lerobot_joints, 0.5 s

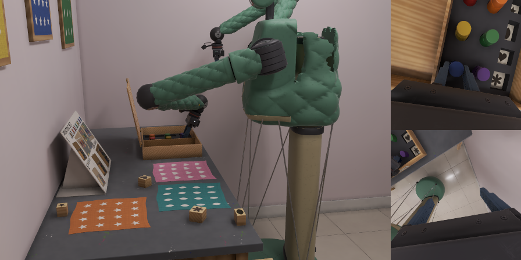R joints 36 136 -49 140 113 -61 12, 321 -586 393, 0 0 -100, 0 -100 0, 110. L joints 73 -1 -109 111 -132 96 -49, 488 -234 51, 41 11 -91, 25 -97 0, 32. Torso joints 746. Base. Camera 223 1929 635, 9 -97 -24, -100 -9 -1
{"right_j1.pos": 35.8, "right_j2.pos": 136.5, "right_j3.pos": -49.4, "right_j4.pos": 140.1, "right_j5.pos": 112.8, "right_j6.pos": -61.1, "right_j7.pos": 11.7, "right_grip.pos": 100, "left_j1.pos": 73.0, "left_j2.pos": -0.6, "left_j3.pos": -108.6, "left_j4.pos": 110.7, "left_j5.pos": -132.0, "left_j6.pos": 96.3, "left_j7.pos": -48.7, "left_grip.pos": 29, "t1.pos": 746.4, "forward.pos": 0.0, "left.pos": 0.0, "turn_left.pos": 0.0}

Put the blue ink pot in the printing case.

{"right_j1.pos": 35.8, "right_j2.pos": 136.5, "right_j3.pos": -49.4, "right_j4.pos": 140.1, "right_j5.pos": 112.8, "right_j6.pos": -61.1, "right_j7.pos": 11.7, "right_grip.pos": 100, "left_j1.pos": 72.6, "left_j2.pos": -0.7, "left_j3.pos": -109.2, "left_j4.pos": 110.3, "left_j5.pos": -132.5, "left_j6.pos": 95.8, "left_j7.pos": -48.6, "left_grip.pos": 20, "t1.pos": 746.4, "forward.pos": 0.0, "left.pos": 0.0, "turn_left.pos": 0.0}
